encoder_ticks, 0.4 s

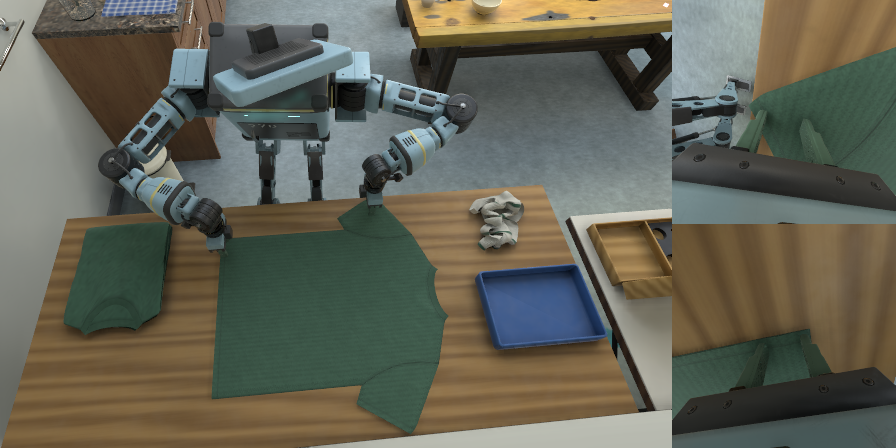R joints 106 39 -86 107 79 -88 -29, 485 -166 15, 0 1 -100, -99 -11 0, 45. L joints 120 80 -109 141 75 -78 -22, 318 321 14, 0 0 -100, 99 10 0, 47. Torso joints 371. Base. Camera 1046 200 1172, -49 0 -87, -1 100 1
3252,2494,1068,3263,2941,1047,1719,45,3414,2959,804,3655,2905,1159,1803,47,371,0,0,2048

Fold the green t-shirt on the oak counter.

3250,2489,1067,3251,2939,1049,1713,40,3411,2950,803,3643,2906,1159,1800,41,371,0,0,2048
